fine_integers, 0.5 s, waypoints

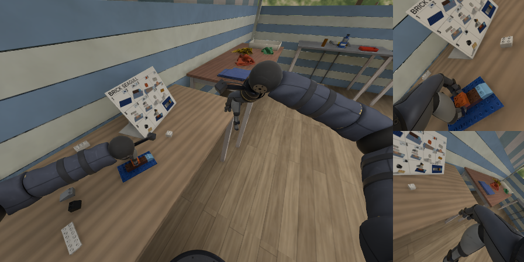R 546 -196 242, 0 0 -100, 100 0 0, 96, tips 15 -12 123, 21 106 124, 4 106 125, -13 107 122, -28 104 102. L 539 228 44, 1 0 -100, -87 -50 -1, 25, tips 14 -25 124, 23 -66 125, 6 -65 124, -10 -43 56, -22 -41 51. Base. Camera 132 -10 561, 74 -8 -67, -11 -99 0
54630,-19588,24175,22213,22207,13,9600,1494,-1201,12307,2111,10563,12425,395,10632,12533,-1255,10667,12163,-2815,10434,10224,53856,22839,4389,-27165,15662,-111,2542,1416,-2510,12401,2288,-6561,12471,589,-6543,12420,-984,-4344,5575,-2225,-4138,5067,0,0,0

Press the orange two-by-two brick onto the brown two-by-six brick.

54735,-19554,24162,22216,22215,-2,9600,1492,-1200,12307,2112,10562,12425,393,10631,12533,-1256,10666,12164,-2816,10434,10224,53750,22860,4401,-27167,15706,8,3267,1363,-2057,12414,2327,-6967,12500,615,-6949,12477,-995,-4314,5621,-2198,-4139,5059,1,0,2
